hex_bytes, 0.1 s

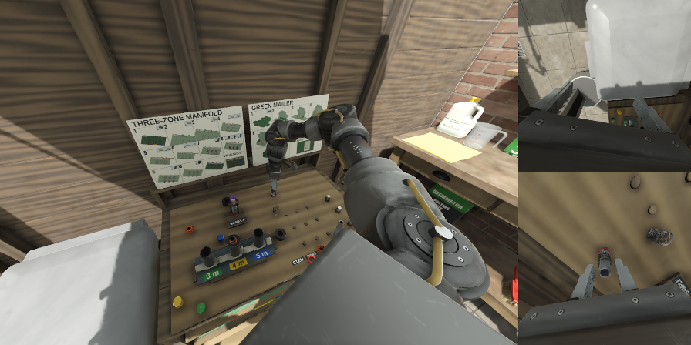R 76 594 629, 0 100 0, -14 0 -99, 37. L -522 346 -22, 0 100 0, -7 0 100, 110. Base. Camera 693, 0 64 77, 100 0 0

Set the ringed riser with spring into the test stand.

8007FB7FA800800800AAA800800800800800800000800800800
